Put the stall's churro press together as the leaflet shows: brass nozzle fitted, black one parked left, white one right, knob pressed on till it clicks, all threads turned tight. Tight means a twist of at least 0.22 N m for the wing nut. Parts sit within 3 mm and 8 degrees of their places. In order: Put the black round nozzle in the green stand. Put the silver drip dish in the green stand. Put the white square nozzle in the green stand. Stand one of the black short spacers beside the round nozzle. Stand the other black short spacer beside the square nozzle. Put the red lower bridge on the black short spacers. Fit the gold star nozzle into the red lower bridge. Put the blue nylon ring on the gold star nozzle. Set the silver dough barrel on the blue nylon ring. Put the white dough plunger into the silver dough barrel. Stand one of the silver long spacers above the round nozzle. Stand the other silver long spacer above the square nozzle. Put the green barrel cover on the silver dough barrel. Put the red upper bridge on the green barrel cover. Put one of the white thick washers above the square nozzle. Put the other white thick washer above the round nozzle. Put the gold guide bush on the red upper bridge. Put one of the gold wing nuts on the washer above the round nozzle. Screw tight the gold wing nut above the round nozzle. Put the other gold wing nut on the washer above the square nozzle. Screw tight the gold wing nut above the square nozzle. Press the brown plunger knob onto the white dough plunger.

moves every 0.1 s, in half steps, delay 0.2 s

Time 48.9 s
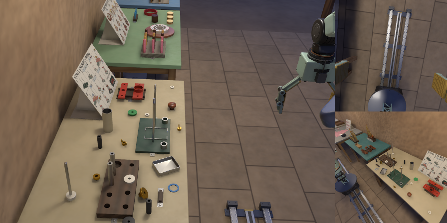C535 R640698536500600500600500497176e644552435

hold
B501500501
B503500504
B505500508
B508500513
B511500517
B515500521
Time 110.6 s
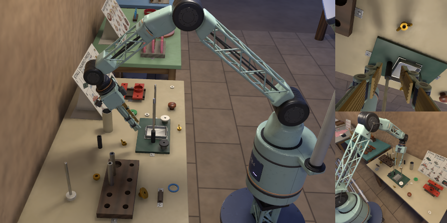C535 R466761596549586511477501597044e521621586

R392510487
R398510487
R411510489
R427510493
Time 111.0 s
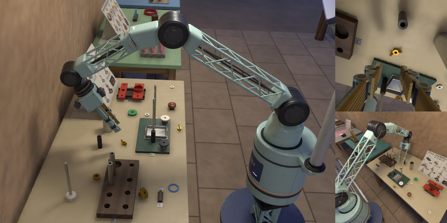C535 R443762593550586511477501597044e508639585

R446508493
R465506496
R482504497
R493504498
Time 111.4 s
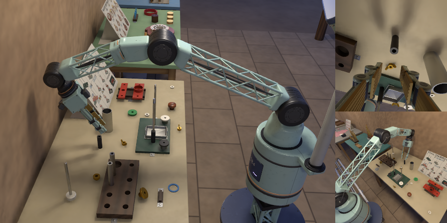C535 R427763591549586511477501597044e499656584

hold
hold
hold
R500508500
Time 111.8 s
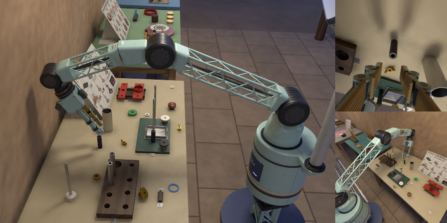C535 R425764591549586511477501597044e497659584

R500520500
R500538500
R500552500
R500558500502500501500
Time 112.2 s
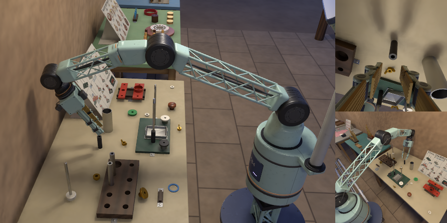C535 R425766591549587511477501597044e497660583

R500556500
R500546500
R501536502
R500524500
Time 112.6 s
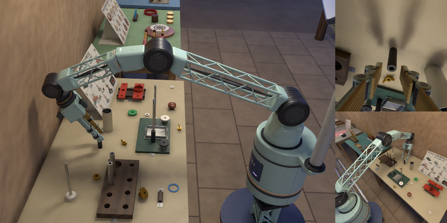C535 R425777591549586512477500597044e495665583

R500518500
R500508500
R500502500
hold
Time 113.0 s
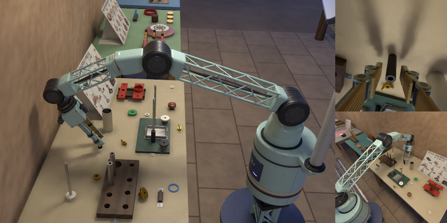C535 R425783591549586512477500597044e494668583

hold
R500500500498500501460
R500500500500500500460
R500500500500500500460
